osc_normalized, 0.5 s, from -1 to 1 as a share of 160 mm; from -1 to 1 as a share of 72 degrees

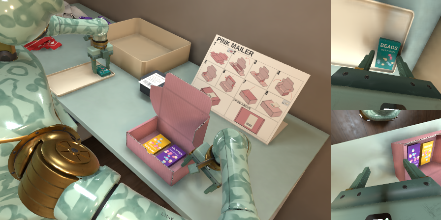R 465 -237 65, -4 35 -94, -13 93 35, 94. L 554 520 25, 0 1 -100, 100 7 0, 62. Base. Camera 9 -545 733, 54 57 -62, 78 -62 10

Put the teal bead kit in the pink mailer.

[0.000, 0.000, 0.000, 0.000, 0.000, 0.000, -0.70, -0.004, -0.010, 0.065, -0.001, -0.002, 0.004, 0.17, 0.000, 0.000, 0.000]
